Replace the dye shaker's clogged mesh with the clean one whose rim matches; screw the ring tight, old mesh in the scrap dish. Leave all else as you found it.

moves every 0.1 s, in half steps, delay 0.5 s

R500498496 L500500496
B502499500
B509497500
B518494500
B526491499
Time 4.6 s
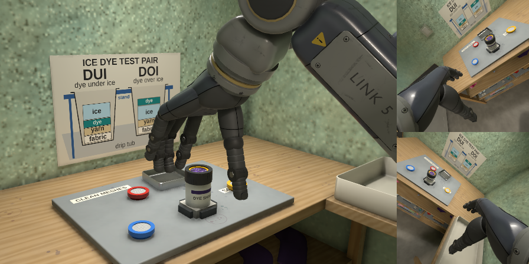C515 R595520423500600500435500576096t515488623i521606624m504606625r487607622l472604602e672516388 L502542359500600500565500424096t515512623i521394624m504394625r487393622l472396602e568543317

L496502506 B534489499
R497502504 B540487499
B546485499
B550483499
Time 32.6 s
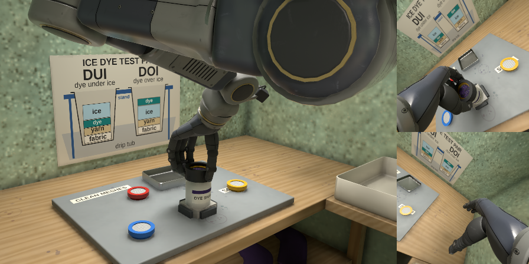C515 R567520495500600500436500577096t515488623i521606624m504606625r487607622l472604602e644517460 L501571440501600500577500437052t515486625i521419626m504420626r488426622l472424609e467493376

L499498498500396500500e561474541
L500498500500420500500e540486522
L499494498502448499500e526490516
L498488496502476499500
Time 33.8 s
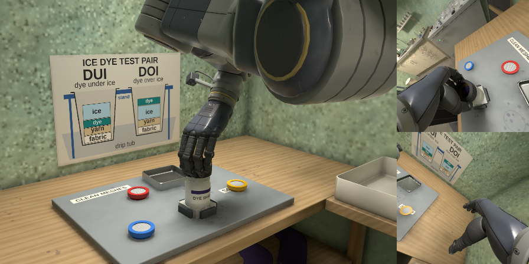C515 R567520495500600500436500577096t515488623i521606624m504606625r487607622l472604602e644517460 L501568440500600500559500581052t516486625i521419626m504420626r488426622l472424609e490494395

R477510476500494500500t500511503i500494502m500495500r500493500l500495503 L471462474e479454481
R451524455500488500500t500504500i500497500m500497500r500498500 L441464449e453448461
R427536438502482499500t500504500i500496500m500495500r500495500l500497501 L418480429e438450444
R414542427502476499500t500500499i500498499m500495500 L403500419e433462433
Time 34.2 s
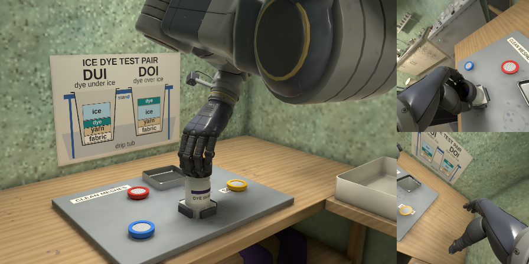C515 R567520496500600500436500577096t515488623i521605624m504606625r487607622l472604602e644517460 L501568440500600500559500581052t515486625i521419626m504420626r488426622l472424609e490492395

R410544422500474500500t500501499i500498499m500495500r500496500 L399510419e434480430
R412546423500472500500t500511501i500496501 L400512420e440488429
R415546424500470500500t500501500i500499500 L404514425e445498429
R413546425501470502500 L410516431e453502434
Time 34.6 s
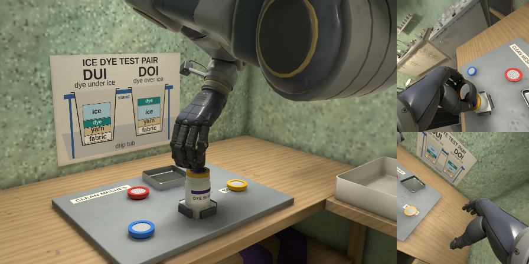C515 R560524490500600500432500573085t515498625i521597626m504600625r488599622l472598606e640519462 L492561433500600501559500580052t515486625i521419626m504420626r488426622l472424609e481481387

R412546423499470503500 L428514445e470500448
R412546423498470501500 L449508461
R413546425500472500500 L474502479
R414548427501472502500e426512499
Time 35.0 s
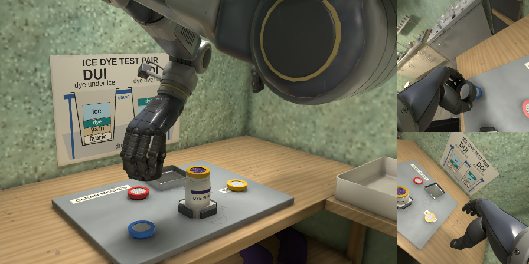C515 R541535473501600500418501557076t515503625i521593626m504595625r488595622l472595606e628523465 L470563416500600501559500581052t515486625i521419626m504420626r488426622l472424609e467477370

R420554430501474502500e432514494 L504498498498500501500
R429556439501478502500e438518488 L504498498
R447548453498484501500
R466538468498490501500
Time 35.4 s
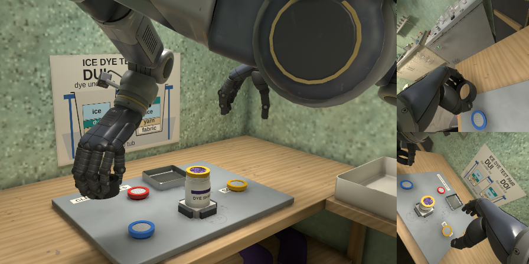C515 R521545457501600500407501537080t515500625i521594625m504594625r488595622l472595606e611527467 L456566406500600501559499581052t515486625i521419626m504420626r488426622l472424609e462477361

R483522484
R495508494501498502500
hold
hold
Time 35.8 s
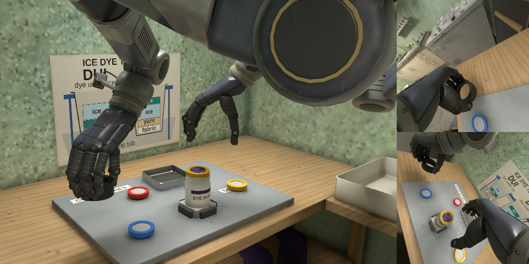C515 R504557443501600500402501519080t515499625i521594625m504594625r488595622l472595606e598531465 L456566405500600500559500581052t515486625i521419626m504420626r488426622l472424609e462477361

hold
hold
hold
hold
